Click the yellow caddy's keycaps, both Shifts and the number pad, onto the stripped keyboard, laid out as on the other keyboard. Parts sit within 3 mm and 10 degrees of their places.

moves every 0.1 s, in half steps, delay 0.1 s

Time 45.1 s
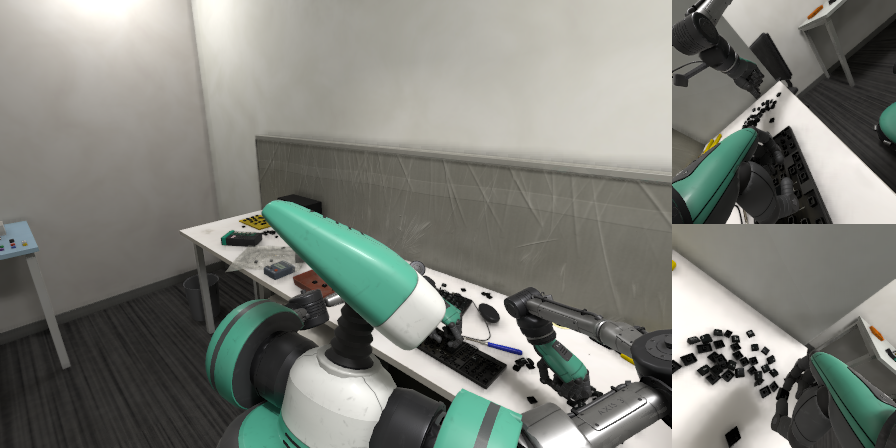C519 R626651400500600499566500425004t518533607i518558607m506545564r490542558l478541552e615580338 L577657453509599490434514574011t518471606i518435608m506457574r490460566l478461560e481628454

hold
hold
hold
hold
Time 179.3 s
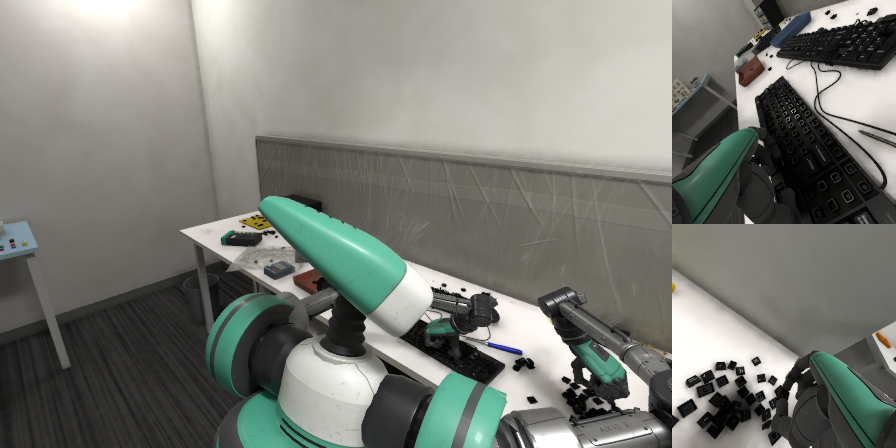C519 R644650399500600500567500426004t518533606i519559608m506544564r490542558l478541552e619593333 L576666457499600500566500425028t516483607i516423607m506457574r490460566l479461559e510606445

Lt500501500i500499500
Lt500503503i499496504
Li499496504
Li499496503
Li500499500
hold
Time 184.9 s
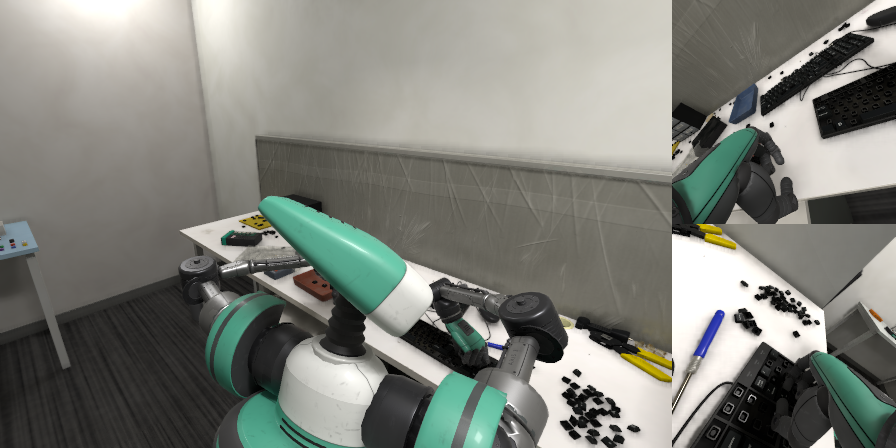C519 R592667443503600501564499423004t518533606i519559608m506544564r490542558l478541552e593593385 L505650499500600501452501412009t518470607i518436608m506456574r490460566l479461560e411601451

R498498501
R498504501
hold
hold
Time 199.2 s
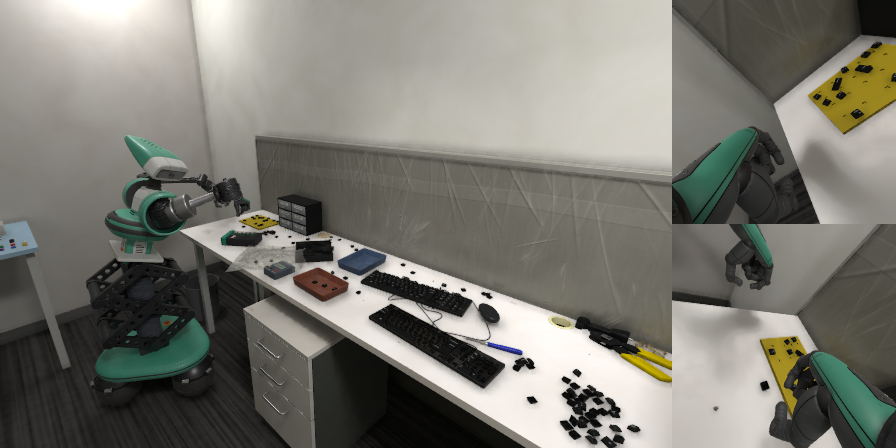C519 R359649732500600501509499600010t517529607i518564608m506543574r490540566l479539560e381584627 L318649784500600501431501428009t518470607i518436608m506456574r490460566l479461560e215601762

hold
R509502509
R523508522500502500500
R541520544
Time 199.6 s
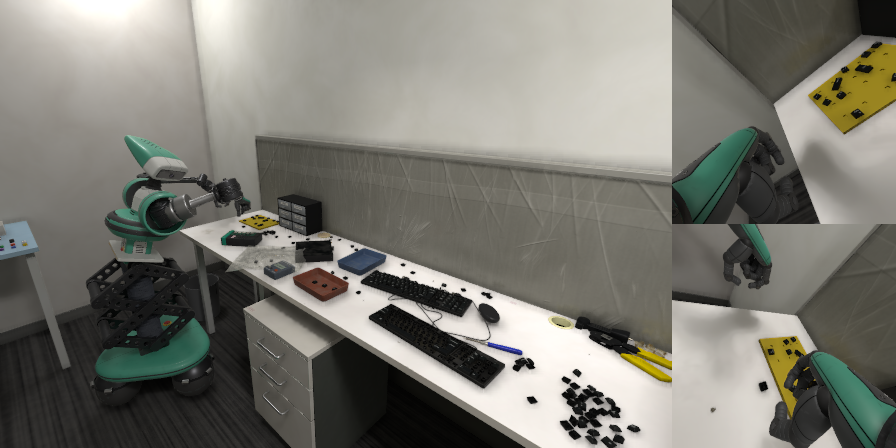C519 R360649733500600501509499600010t517529607i518564608m506543574r490540566l479539560e381584627 L318650784500600501431501428009t518470607i518436608m506456574r490460566l479461560e215601762

R555534559499502498500
R559554562499504498500e489542557
R555564555e487544554
R538554539e490536537
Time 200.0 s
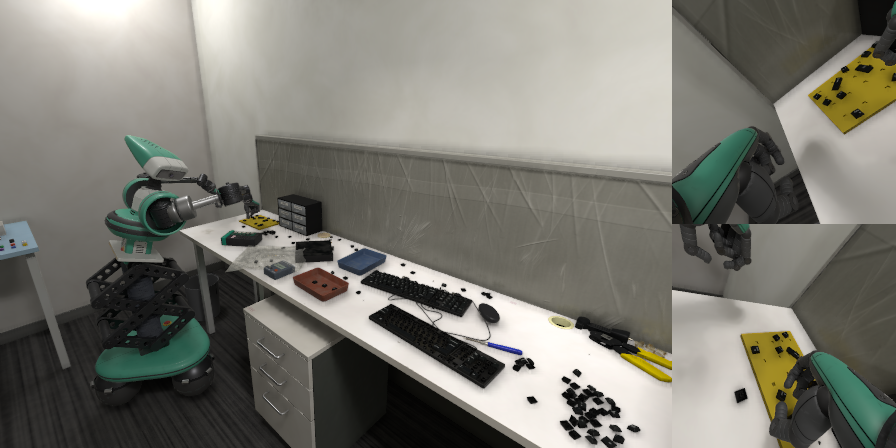C519 R370657744500600499511501599010t517529607i518564608m506543574r490540566l479539560e380591637 L318650784500600501431501428009t518470607i518436608m506456574r490460566l479461560e215601762

R522536520502502499500
R508518507
hold
hold
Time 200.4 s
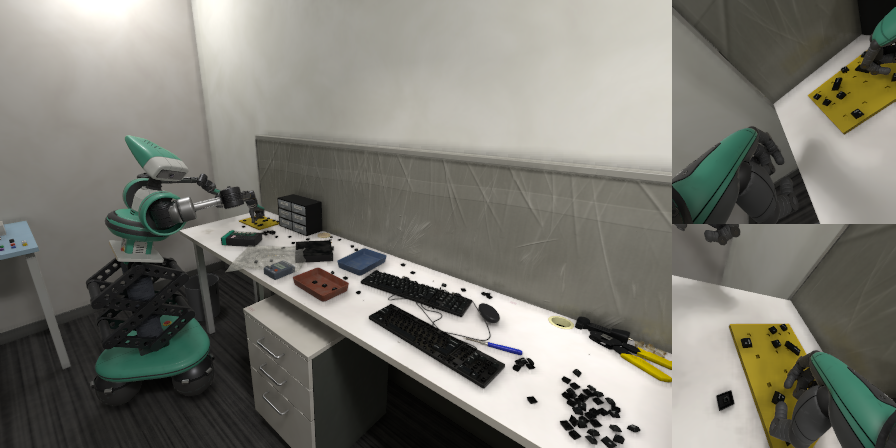C519 R376665749500600500513500599010t517529607i518564608m506543574r490540566l479539560e378597642 L318650784500600501431501428009t518470607i518436608m506456574r490460566l479461560e215602762

R500498500
R500500500
R504508500500498500500
R506518499498496501500
R504522500
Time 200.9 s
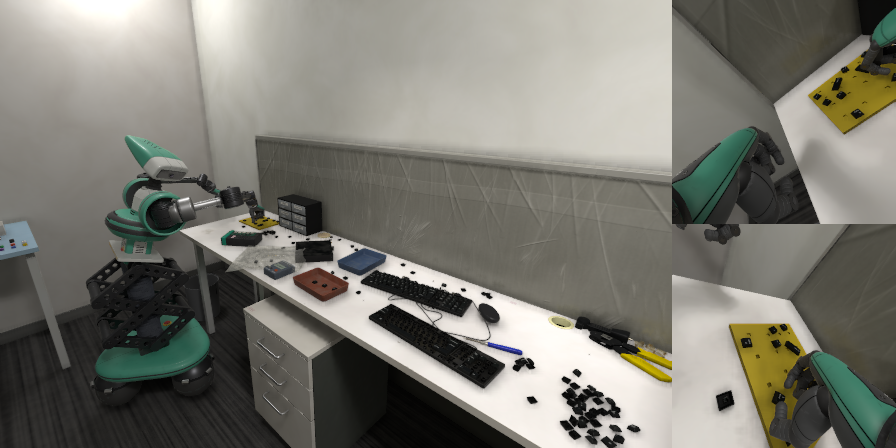C519 R376666749500600500512500599010t517529607i518564608m506543574r490540566l479539560e378598643 L318650784500600501431501428009t518470607i518436608m506456574r490460566l479461560e215601762

R502520499
R500510500
hold
hold
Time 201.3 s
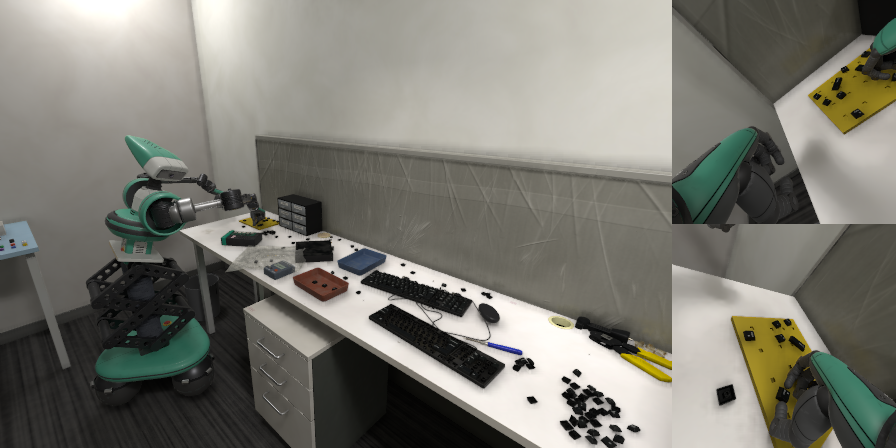C519 R377670749500600499511501599010t517529607i518564608m506543574r490540566l479539560e378600643 L318650784500600500431501428009t518470607i518436608m506456574r490460566l479461560e215602762

hold
Rt500503500i501495500
hold
Ri501495500
Rt500503500i500495500
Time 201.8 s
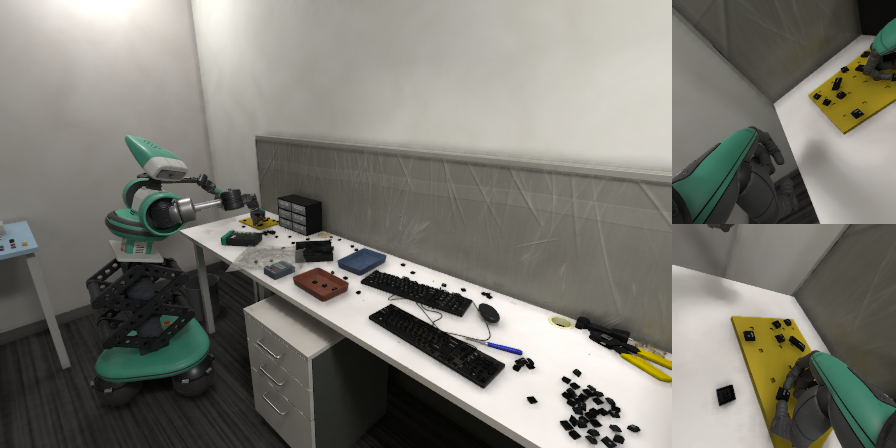C519 R377670749500600499511501599006t517531607i518561608m506543574r490540566l479539560e378600643 L318650784500600501431501428009t518470607i518436608m506456574r490460566l479461560e215601762

Rt500499499i500499499
Rt500502498i500497498m500500498r500500498l500500498
Rt501502498m500500497r500500497l501500497
Rt501504498i501496498m500500497
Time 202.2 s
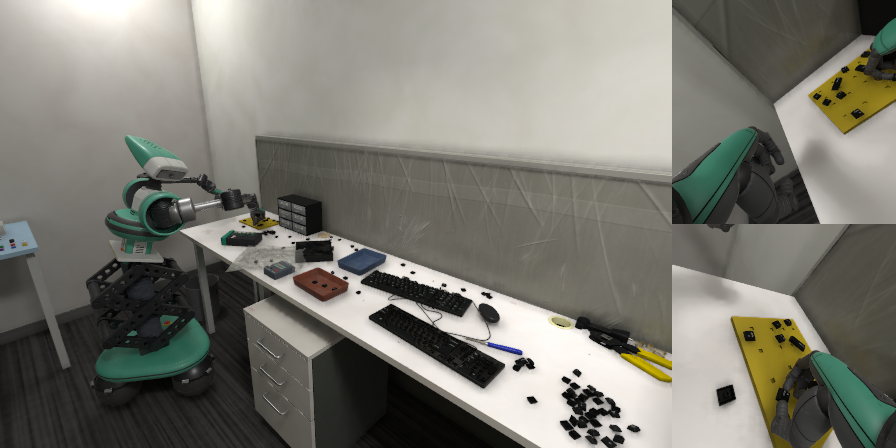C519 R377670749500600499511501599005t517532606i518559607m506543573r490540565l479539559e378600643 L318650784500600501431501428009t518470607i518436608m506456574r490460566l479461560e215601762

Ri501496499m500500497r500500497l501500497
Rt500503499m500500497r500500497
Rm500500497l500500498
R500492500m500500497r500500497l500500498
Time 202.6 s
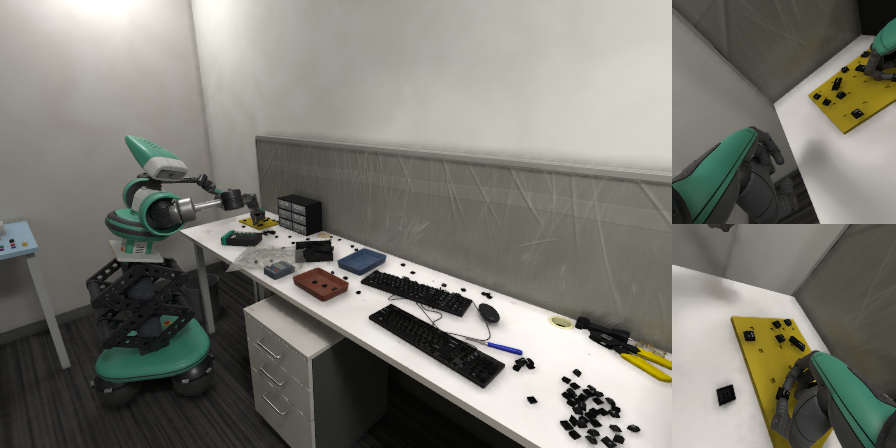C519 R377670749500600499511501599003t518533606i519559608m506543569r491540561l479539555e378600643 L318650784500600501431501428009t518470607i518436608m506456574r490460566l479461560e215601762

R500478500
R501464493500496500500m500500497r500501498l500501498
R504456478500490500500
R512458449500478500500e522486446
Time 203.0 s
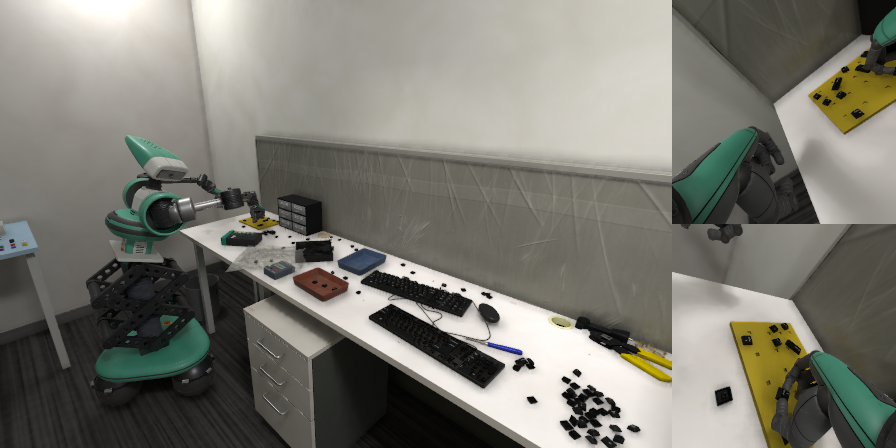C519 R377666749500600499510501600003t518533606i519559608m506543567r491540559l479539553e379599642 L318650784500600500431501428009t518470607i518436608m506456574r490460566l479461560e215601762

R519462414500464500500i501495498m500501499r499501499l500501499e532496414
R525466386500452500500e535510392
R529468373500444500500e528520384
R531468367500442500500e518522390
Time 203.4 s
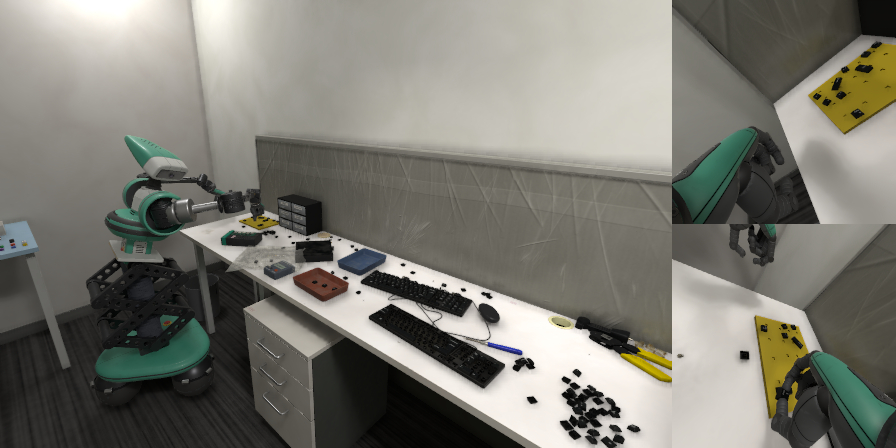C519 R381657730500600500481500598003t518533606i519559608m506544565r490541558l478541552e384598626 L318650784500600500431501428009t518470607i518436608m506456574r490460566l479461560e215601762

R529472364500440500500e508522397
R529478364498440501500e500518408
R528484362498440501500e495514420
R529488368498442501500e491510430
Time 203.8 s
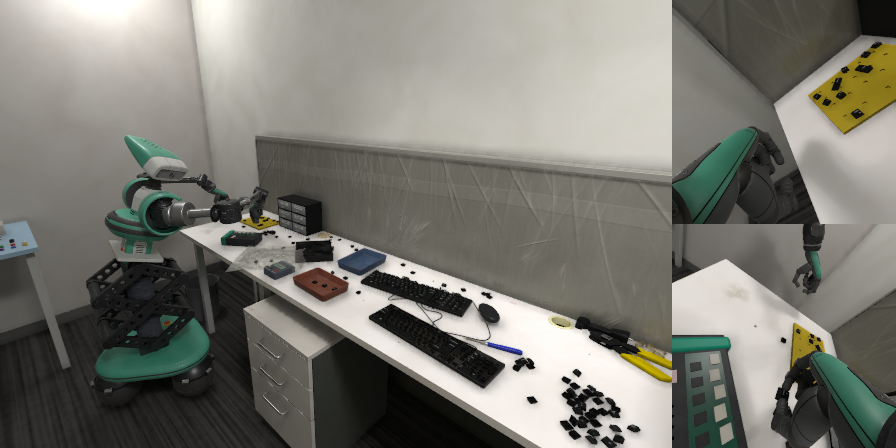C519 R387651702501600501443500582003t518533606i519559608m506544565r490541558l478541552e386602603 L318650784500600500431501428009t518470607i518436608m506456574r490460566l479461560e215601762

R527490376496446502500e491506446
R521494400496456502500
R515496432498470501500
R509500461498482501500
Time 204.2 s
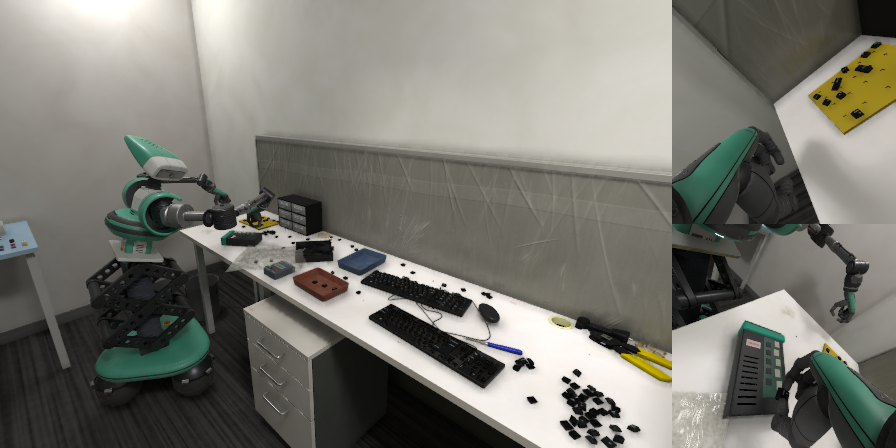C519 R392649678500600501418499557003t518533606i519559608m506544565r490541558l478541552e384603590 L318649784500600501431501428009t518470607i518436608m506456574r490460566l479461560e215601762

hold
hold
R498500501497500499500
hold
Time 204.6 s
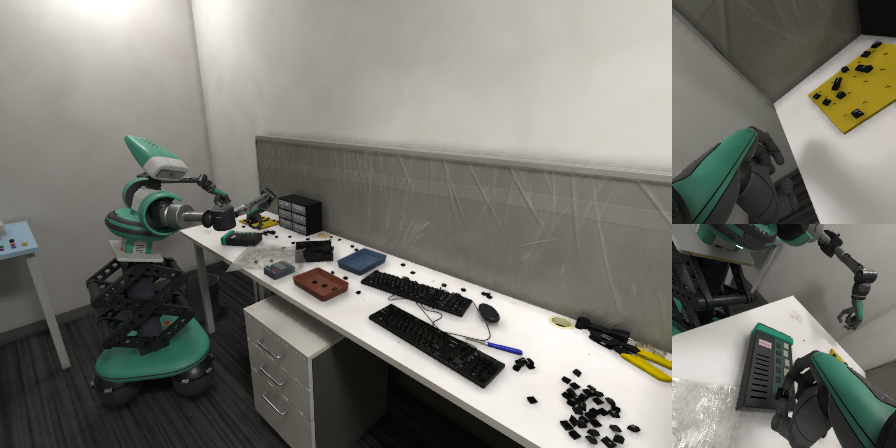C519 R393649675500600501415499553003t518533606i519559608m506544565r490541558l478541552e384604589 L318650784500600500431501428009t518470607i518436608m506456574r490460566l479461560e215601762

hold
B502496500
B509487499
B518474497
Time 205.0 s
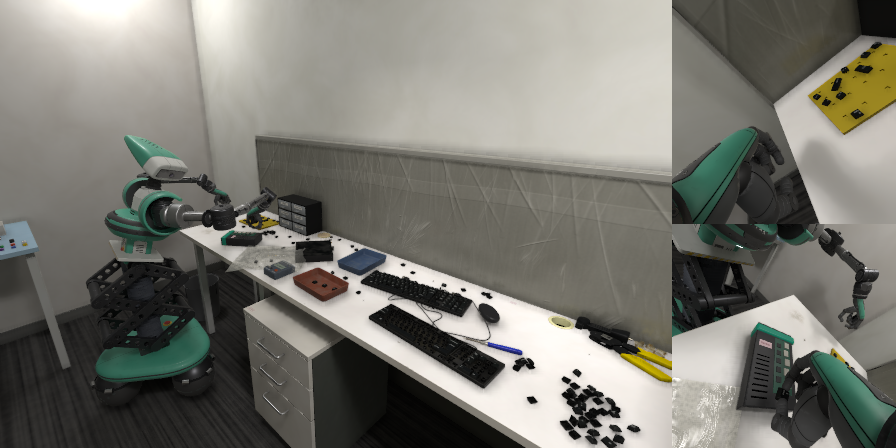C519 R393649675501600500415501553003t518533606i519559608m506544565r490541558l478541552e384604589 L318650783501600500431501428009t518470607i518436608m506456574r490460566l479461560e215601762

B525464496
B528460496
R505502497501500502500 B526463496
B519473497
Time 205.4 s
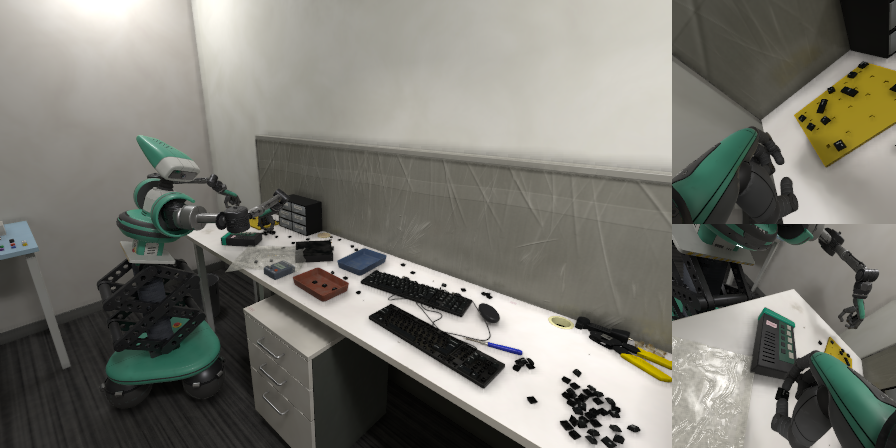C519 R412650668500600500416500554003t518533606i519559608m506544565r490541558l478541552e399604583 L339650777500600501430500429009t518471607i518436608m506456574r490460566l479461560e232601758

B509486499
hold
hold
hold
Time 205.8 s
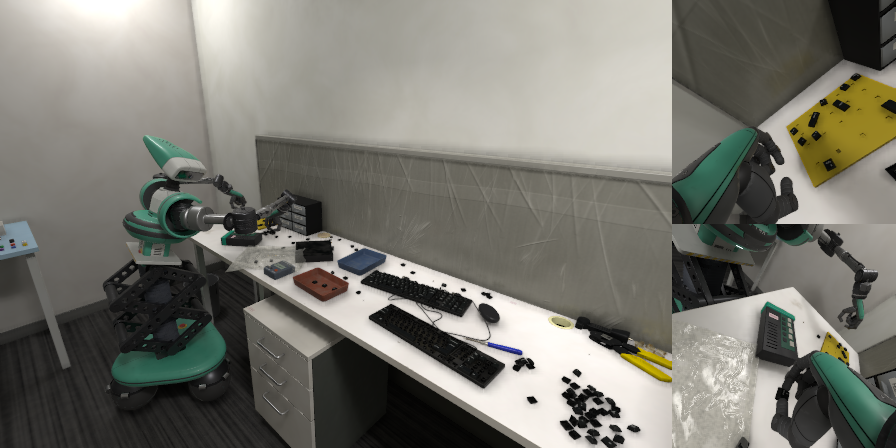C519 R418649666500600500416500554003t518533606i519559608m506544565r490541558l478541552e408604579 L345649775500600501430501429009t518471607i518436608m506456574r490460566l479461560e242601755

hold
hold
hold
hold
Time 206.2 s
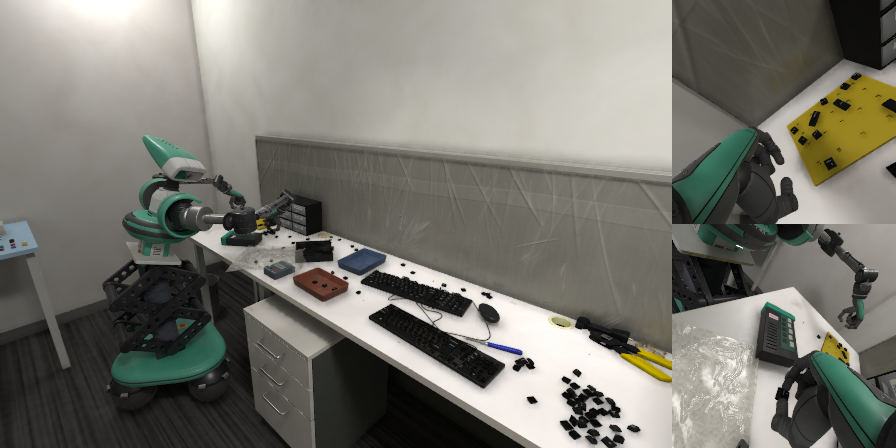C519 R418650666500600500416500554003t518533606i519559608m506544565r490541558l478541552e408604580 L345650775500600501430500429009t518471607i518436608m506456574r490460566l479461560e241601755

hold
hold
Rt500501500i500495497r500501499 L513500495
L529502492
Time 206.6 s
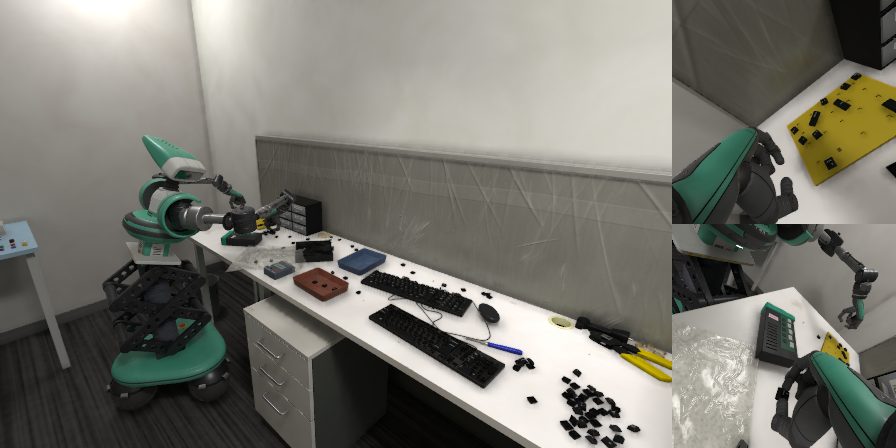C519 R418649666500600500416500554003t518533606i519559608m506544565r490541558l478541552e408604580 L345650775500600501430501429009t517471607i518436608m506456574r490460566l479461560e241601755

L558504486
L585506481
L606508475
L616512472500502500500e621476512
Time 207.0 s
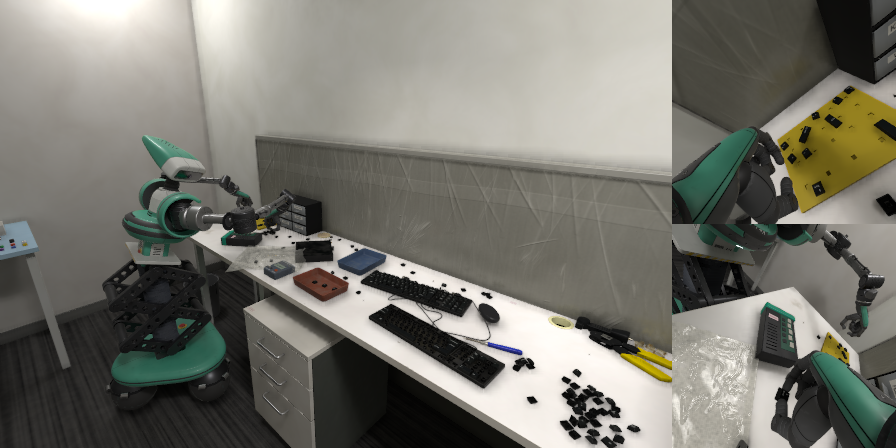C519 R418649666500600500416500554004t518532607i518558608m506544565r490542557l478541552e408604580 L359651772500600500430500429009t517471607i518436608m506456574r490460566l479461560e253598759

L620518470e627482502
Rt500503498 L620522470e624492493
L617530469e620504484
L613532471e615510475
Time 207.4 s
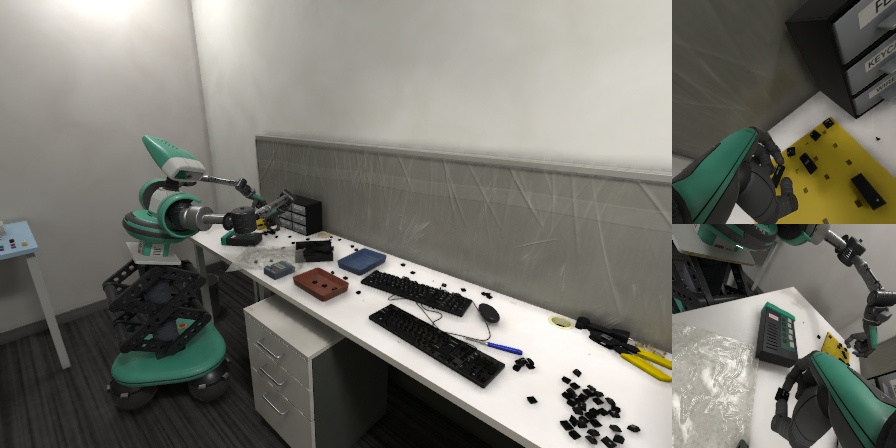C519 R418649666500600500416500554004t518532607i518558608m506544565r490542557l478541552e408604580 L384655766499600500429500430009t518471607i518436608m506456574r490460566l479461560e279595760

L604536474e605518469
L590536479e593522466
L564530485
L538522492
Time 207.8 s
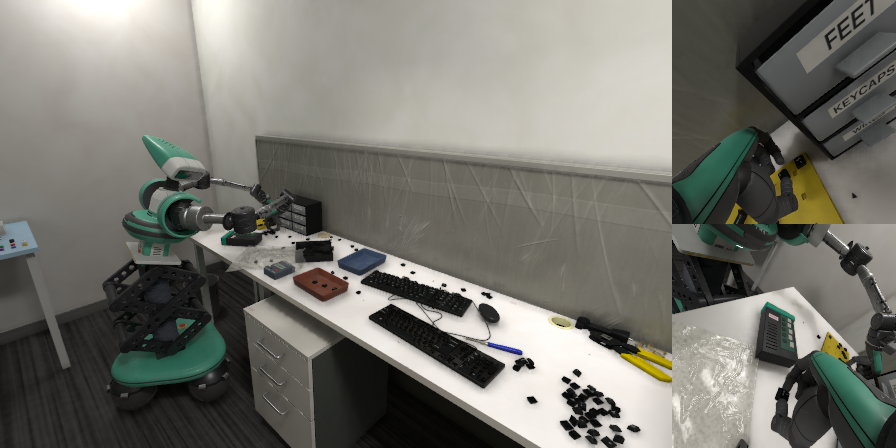C519 R418649666500600500416500554004t518532607i518558608m506544565r490542557l478541552e408604580 L405663760499600500429499430009t518471607i518436608m506456574r490460566l479461560e302598753

L517508498
hold
L498500501
hold
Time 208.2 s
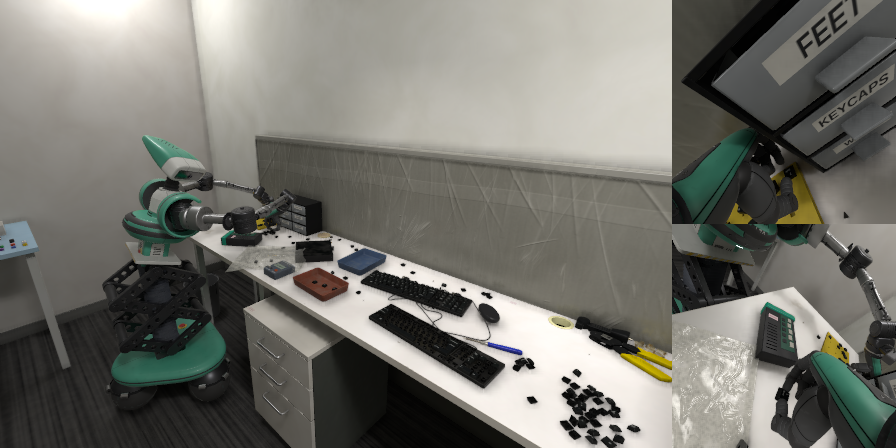C519 R418649666500600500416500554004t518532607i518558608m506544565r490542557l478541552e408604580 L408665760500600500429500430009t518471607i518436608m506456574r490460566l479461560e307600751

hold
hold
L501506502500502500500
L501514502503504501500
L501518502
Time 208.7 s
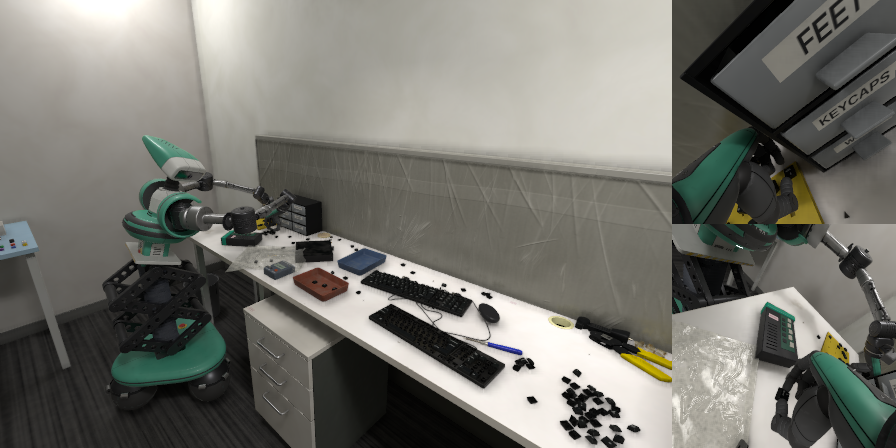C519 R418649666500600500416500554004t518532607i518558608m506544565r490542557l478541552e408604580 L408665760500600500429500430009t518471607i518436608m506456574r490460566l479461560e307600751

L500516500
hold
hold
hold
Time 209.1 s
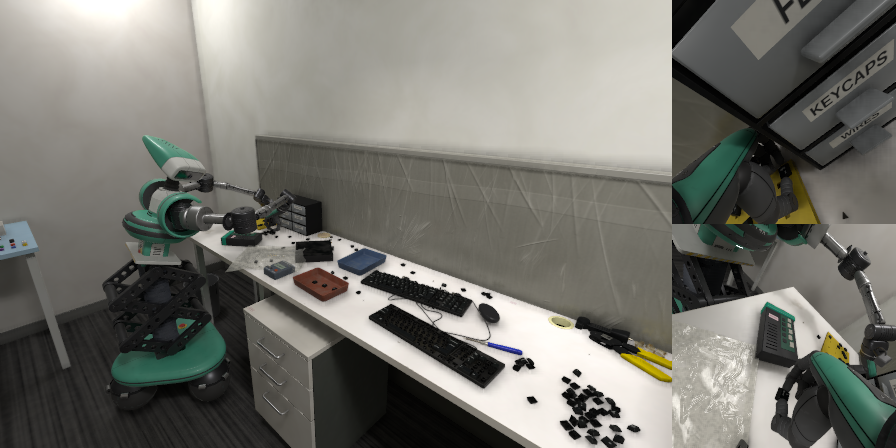C519 R418649666500600500416500554004t518532607i518558608m506544565r490542557l478541552e408604580 L408669760500600501428501431009t518471607i518436608m506456574r490460566l479461560e307602751

hold
Lt500497500i500503500
Lt500495500i501505500
Li501505500
Li500500499
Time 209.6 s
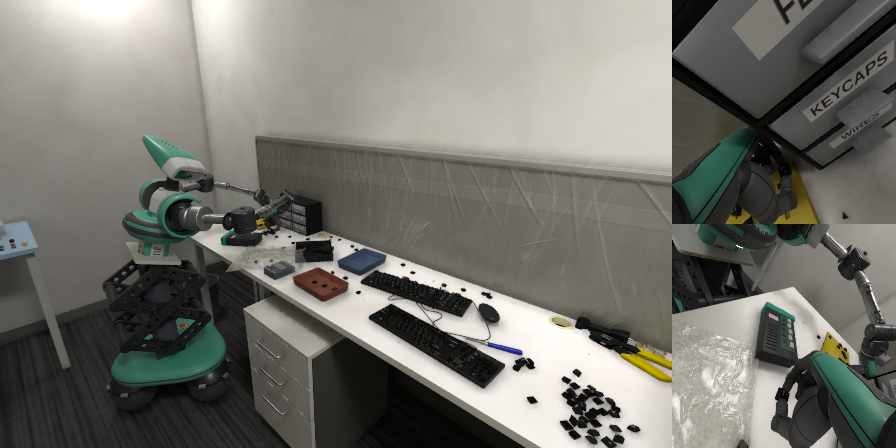C519 R418649666500600500416500554004t518532607i518558608m506544565r490542557l478541552e408604580 L408668760500600501428501431005t518467607i518438608m506457574r490460566l479461560e307602751

Lt500502499i500502498
Lt500499498i500504498m500500498r500500498l500500498
Lm500500497r500500497
Lt501497499m500500497l501500497
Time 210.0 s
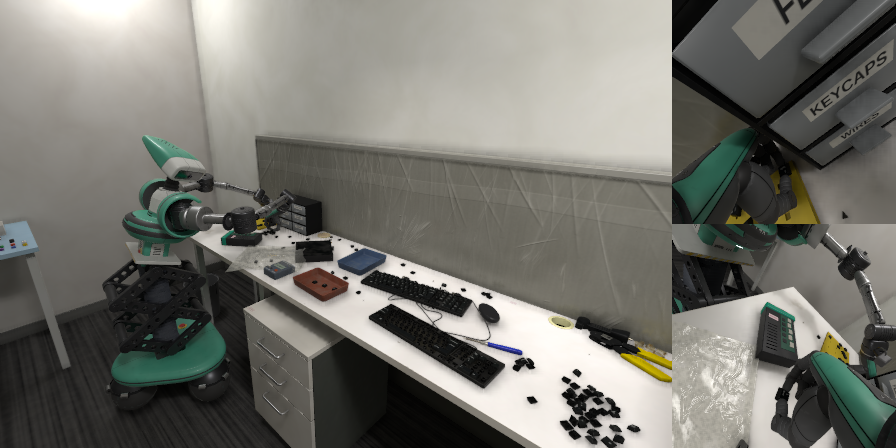C519 R418649666500600500416500554004t518532607i518558608m506544565r490542557l478541552e408604580 L408668760500600501428501431005t517468606i518439607m506457574r490460566l479461560e307602751

L500500500t501497499i501503499m500500497r500500497
Lm500500497r500500497l501499498
Lt500496499m500500497r500500497l500500498
R498498501 L500498500i500503499m500500497r500500497l500500498
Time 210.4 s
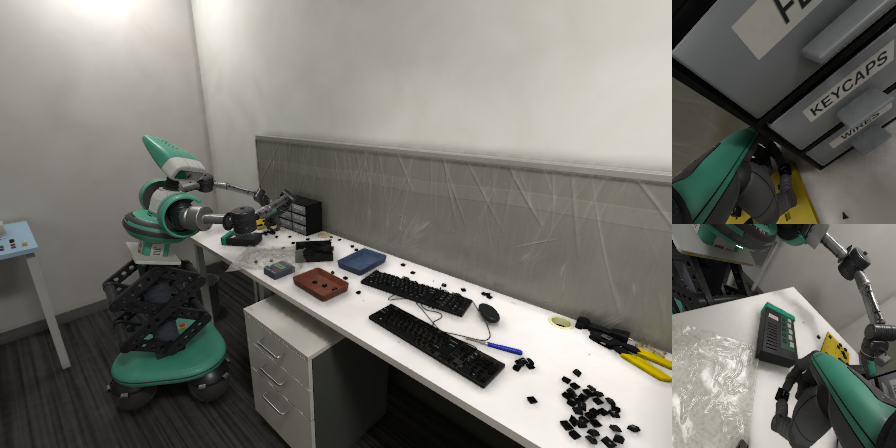C519 R418649666500600500416500554004t518532607i518558608m506544565r490542557l478541552e408604580 L408668760500600501428501431003t518467606i519440607m506456569r490460562l479460556e307602751

R494498505 L500486500t500497499m500500497r500500497l500500498
R487498514 L497470499
R479498524 L491458491500506500500m500499498r500499498l500499498
R472498532 L482454478500514500500e474474511
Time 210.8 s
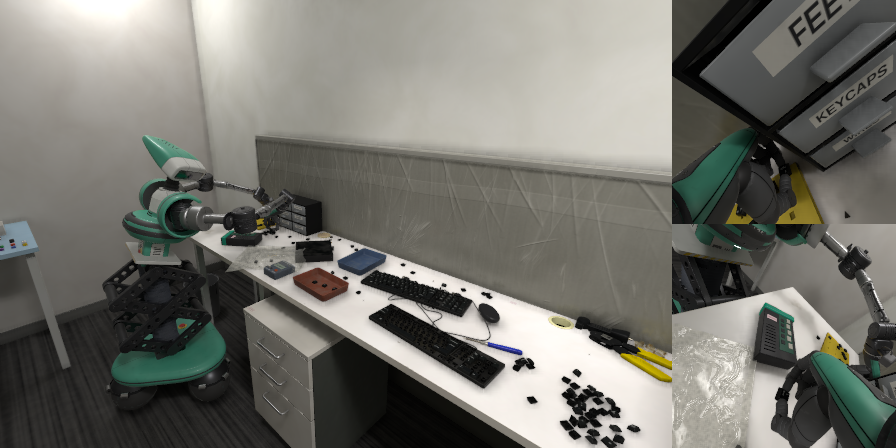C519 R416649668500600500416500554004t518532607i518558608m506544565r490542557l478541552e408604580 L408665760500600501428501431003t518467606i518440608m506456566r490460559l479460554e307601751

R474498529 L462458452498528501500e454472519
R483498520 L443460428498540501500m500500499r499498499l500499499e437474526
R491498509t499503498i501496498 L437464411498548501500e434482525
L442468404498552501500e442488518
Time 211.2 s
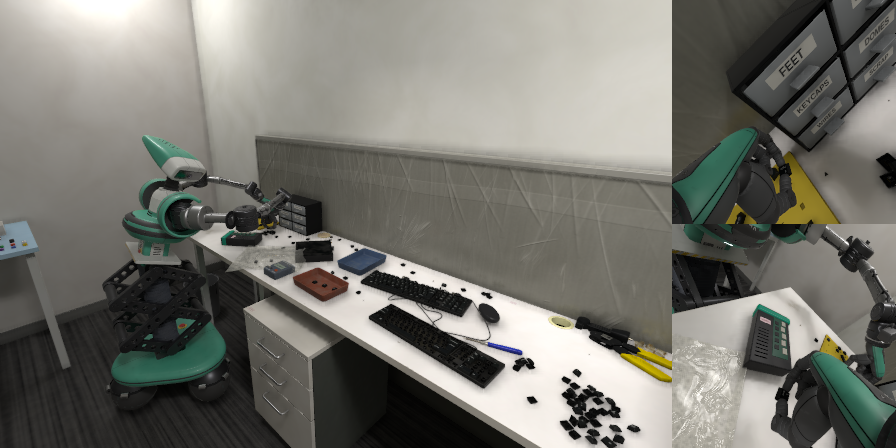C519 R412649673500600500416500554004t518532607i518558608m506544565r490542557l478541552e409604584 L399656749500600501414501449004t518467606i518440608m506456565r490458557l478459552e298595755

R500498500 L460476422498560501500e453494513
L475484443498568501500e469504509
L485494458498576501500e481514507
L491494464498580501500
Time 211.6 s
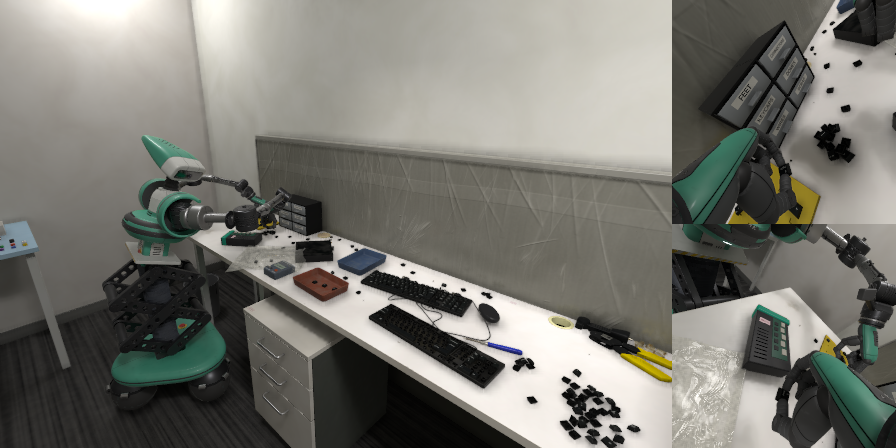C519 R411649673500600500416500554004t517533607i519558608m506544565r490542557l478541552e409603584 L392652733500600501400500492004t518467606i518440608m506456564r490458557l478458552e288594758

L493492465497582499500
L494494462497584499500
L495496460497582499500
L495496460500582500500e542524490
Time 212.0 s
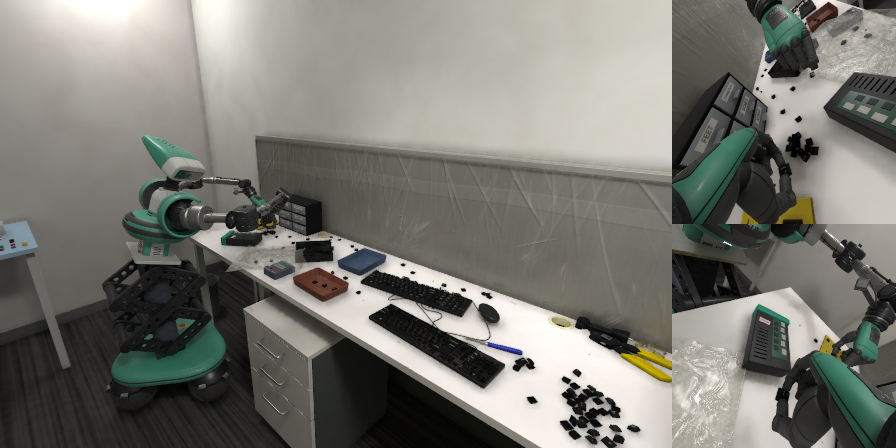C519 R412649673500600500416500554004t517533607i519558608m506544565r490542557l478541552e409604584 L390650726500600500413500549004t518467606i518440608m506456564r490458557l478458552e288599758

L496496462500582500500e548518484
L498494461500582500500e561518478
L497496459499582498500e567516473
L496498457500582500500e566512466
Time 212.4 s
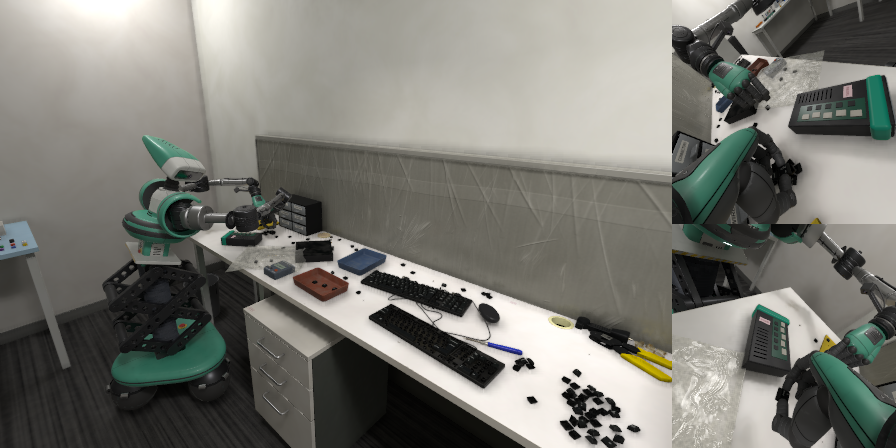C519 R412649673500600500416500554004t517533607i519558608m506544565r490542557l478541552e409604584 L389650717500600500456500590004t518467606i518440608m506456564r490458557l478458552e298604755

L497496459500582500500e571506459
L497496459500582500500e572502452
L495498460500582500500e570498448
L496498462502578499500e567494446
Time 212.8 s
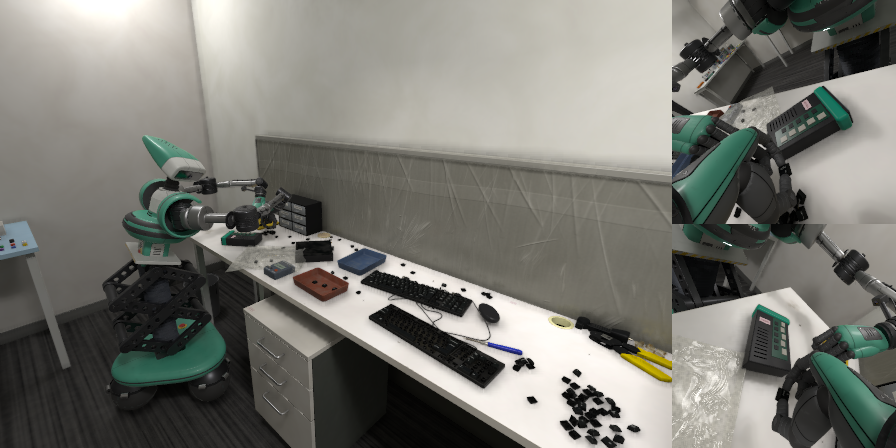C519 R412649673500600500416500554004t517533607i519558608m506544565r490542557l478541552e409604584 L389649710500600500507500600004t518467606i518440608m506456564r490458557l478458552e313606747

L497498468500564500500
L498496479500544500500
L498498487500524500500
hold
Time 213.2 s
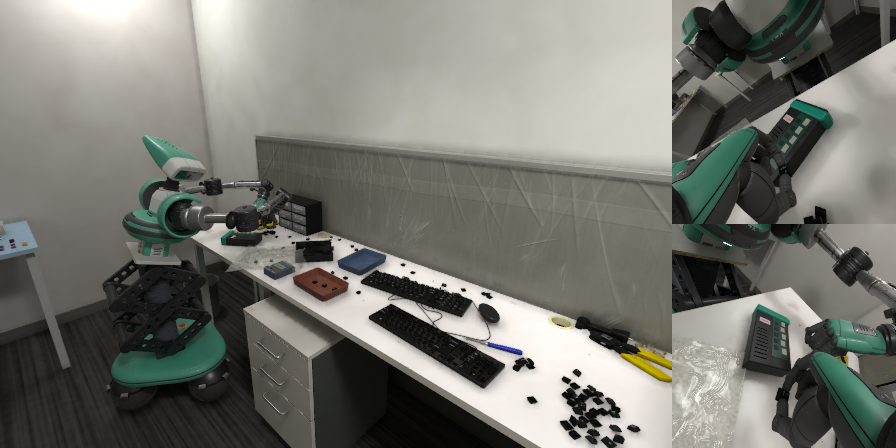C519 R412649673500600500416500554004t517533607i519558608m506544565r490542557l478541552e409604584 L388649703500600499551501586004t518467606i518440608m506456564r490458557l478458552e324605737

hold
hold
B500499500
B500496500
B499492499
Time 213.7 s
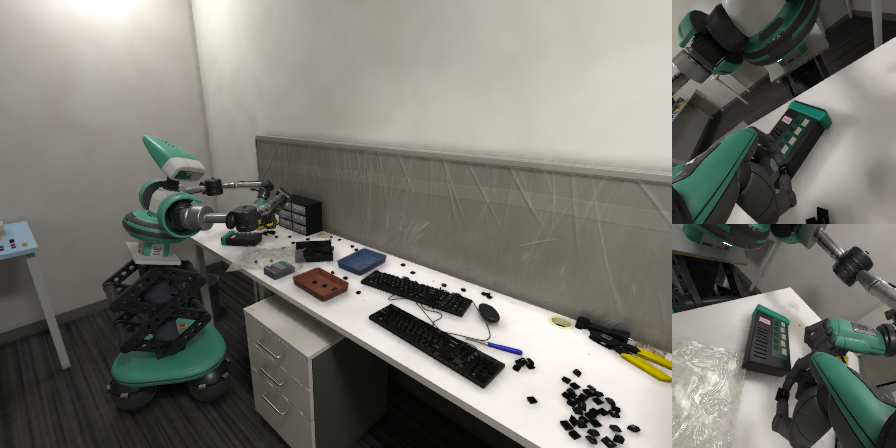C519 R412649673500600500416500554004t517533607i519558608m506544565r490542557l478541552e409604584 L388649702500600499554500584004t518467606i518440608m506456564r490458557l478458552e324605736

B498487498
B498483498
B498479498
L500500500 B498475497
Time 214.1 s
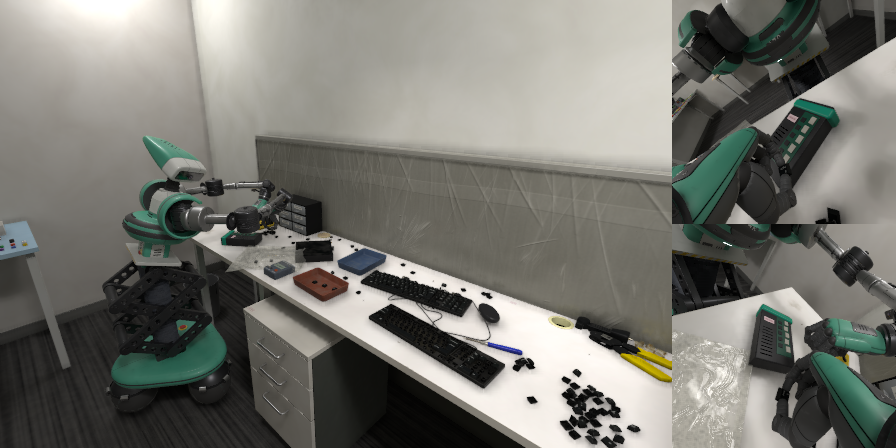C519 R414649670500600500416500554004t517533607i519558608m506544565r490542557l478541552e411604579 L390649699500600499554501584004t518467606i518440608m506456564r490458557l478458552e327605732

B497471496
B496467496
B496463496
B496459495
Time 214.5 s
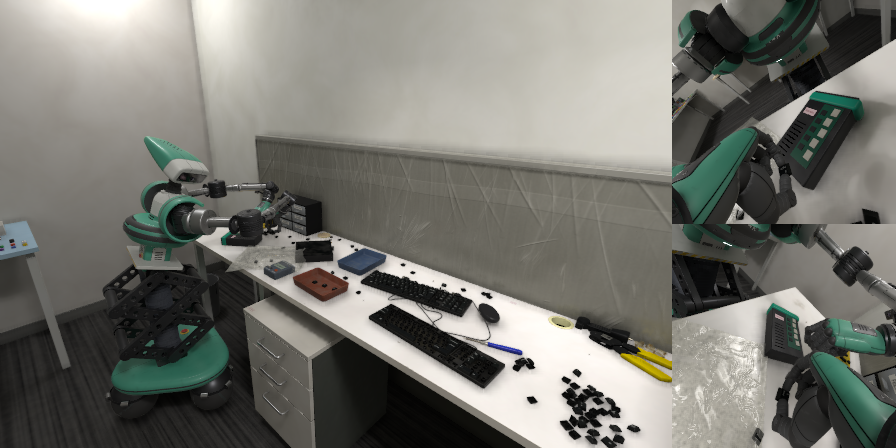C519 R421649657500600500417500555004t517533607i519558608m506544565r490542557l478541552e417604568 L398649687500600499555501583004t518467606i518440608m506456564r490458557l478458552e335605722

B495456495
B494453495
B494450494
B494447493
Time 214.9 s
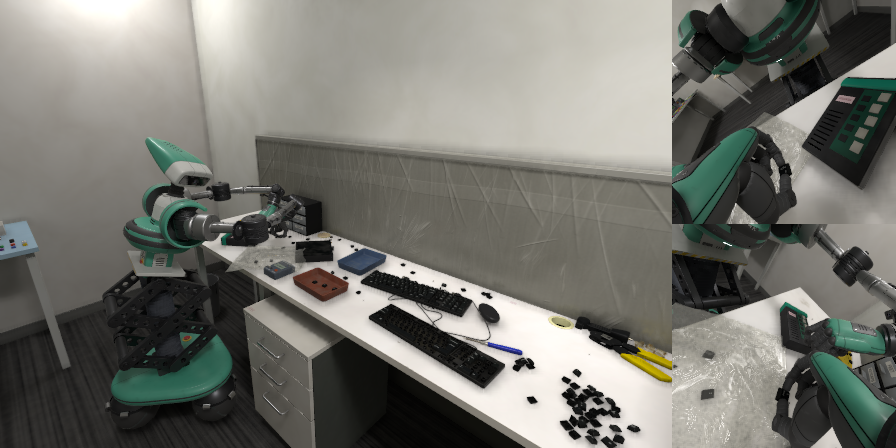C519 R430649642500600500417500556004t517533607i519558608m506544565r490542557l478541552e426604550 L407649672500600499556501583004t518467606i518440608m506456564r490458557l478458552e346605705

B494444493
B494441493
B494439493
B493437493
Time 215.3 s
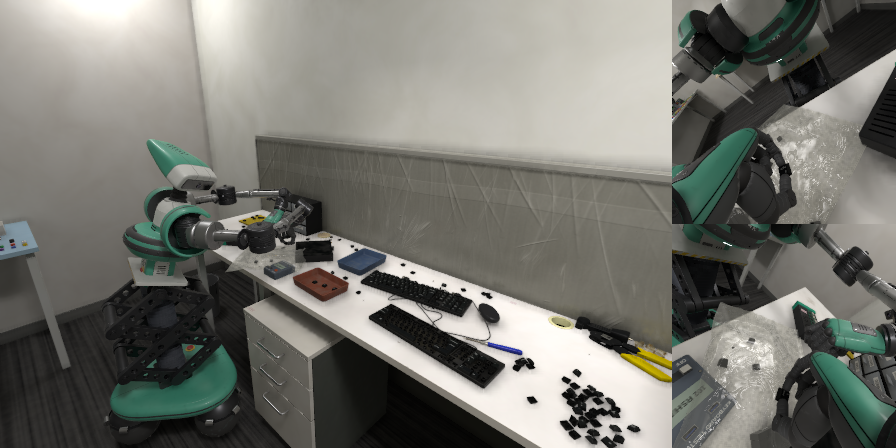C519 R444649616500600500419500558004t517533607i519558608m506544565r490542557l478541552e437604527 L421649647500600499558500581004t518467606i518440608m506456564r490458557l478458552e360605684

B493436493
Rt501503498i500497499 B493435492
B492433492
B492432492
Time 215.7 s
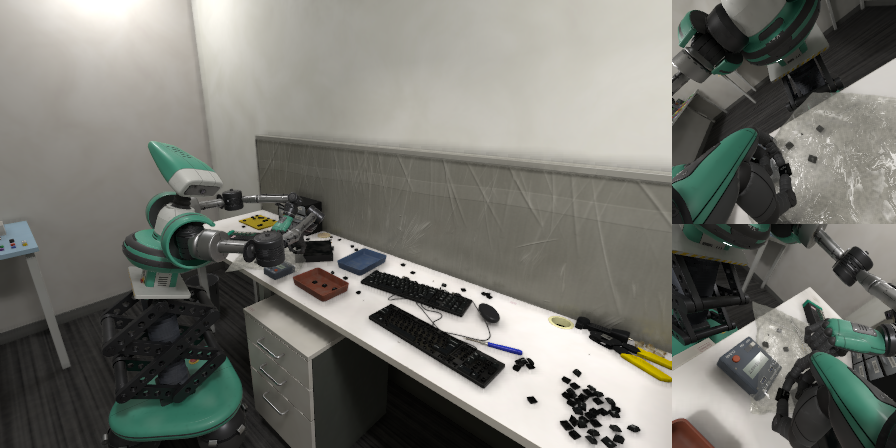C519 R458649589500600500420500560004t517533607i519558608m506544565r490542557l478541552e449604501 L436649620500600500560500580004t518467606i518440608m506456564r490458557l478458552e375605659

B492432492
B493432492
B493431492
B492431492
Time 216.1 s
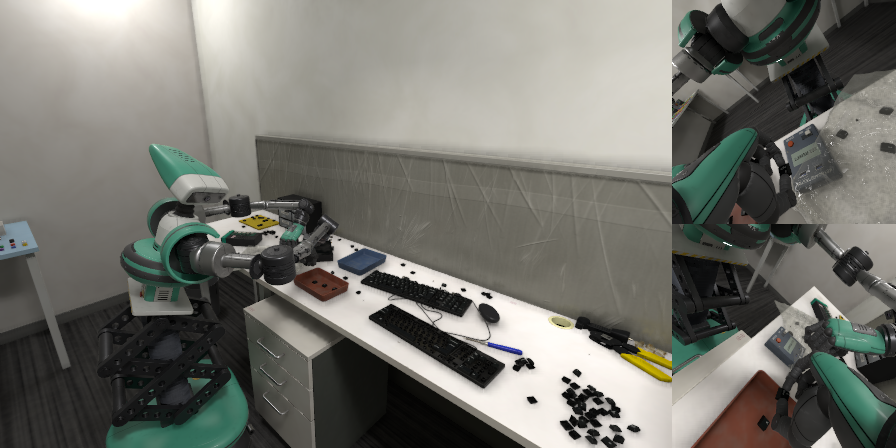C519 R470649564500600500421500561003t518533606i518559608m506544565r490542557l478541552e461604472 L449649595500600500561500579004t518467606i518440608m506456564r490458557l478458552e391605632

B492432492
B492433492
B493434492
B493435492
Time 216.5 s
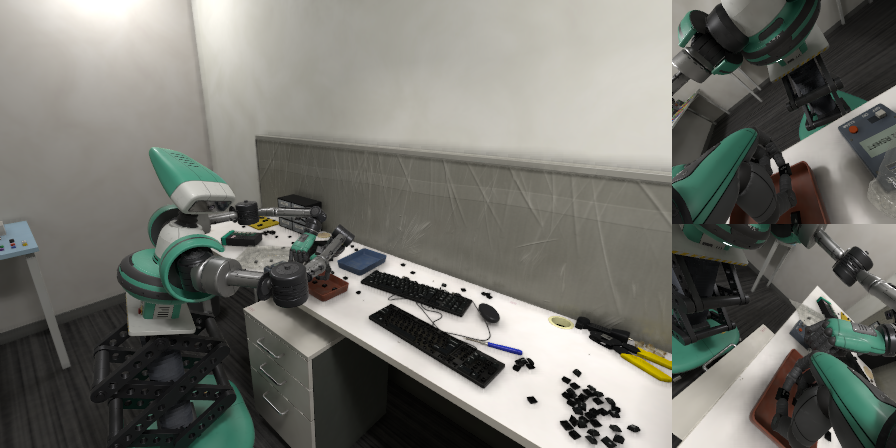C519 R485649531500600500423500564003t518533606i518559608m506544565r490542557l478541552e472604443 L465649563500600500564500577004t518467606i518440608m506456564r490458557l478458552e406605604

B493437492
B493439493
B493441493
B494443493
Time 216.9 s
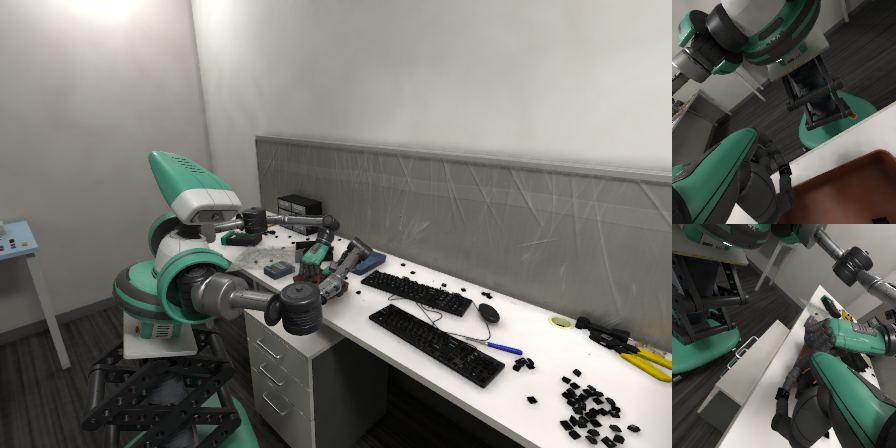C519 R497649503500600500424500565003t518533606i518559608m506544565r490542557l478541552e482604416 L478649536500600500565500576004t518467606i518440608m506456564r490458557l478458552e420605579

B494445494
B495448494
B495451494
B495455494
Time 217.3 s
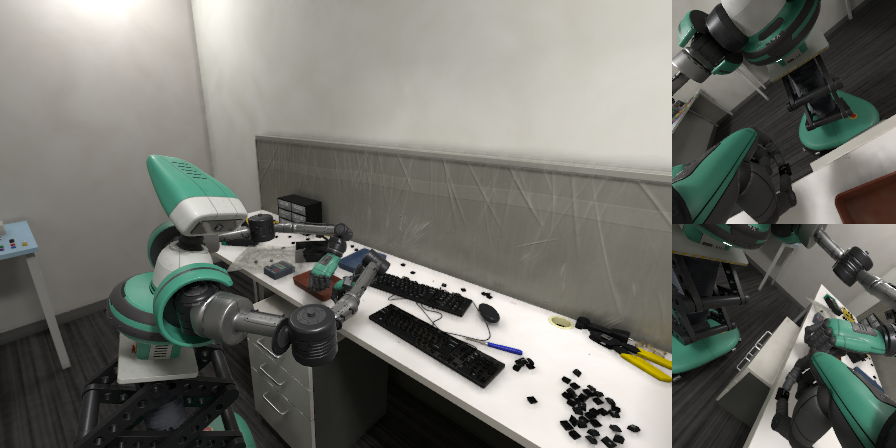C519 R507649479500600500425500567003t518533606i518559608m506544565r490542557l478541552e490604392 L488649512500600500567500575004t518467606i518440608m506456564r490458557l478458552e431605556

B495458495
Ri501496497 B496462496
B496466496
B497470496
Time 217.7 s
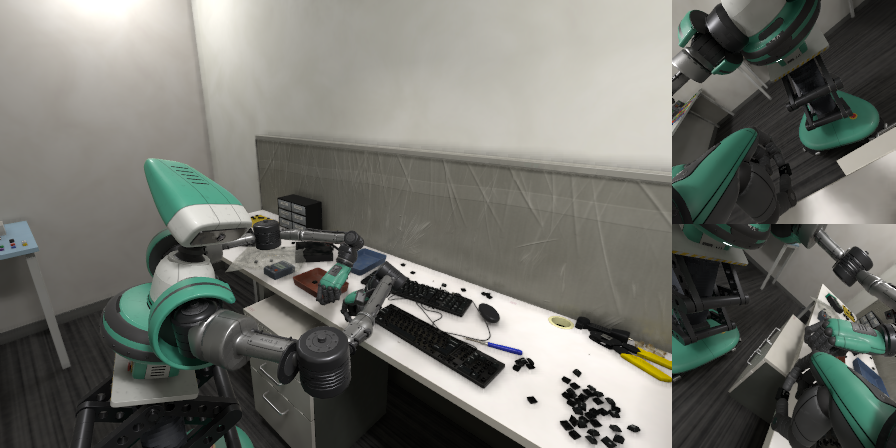C519 R514649460500600500427500568003t518533606i518559608m506544565r490542557l478541552e496604373 L496649493500600500568500574004t518467606i518440608m506456564r490458557l478458552e440605538

B497473497
B498477498
B498481498
B498486498
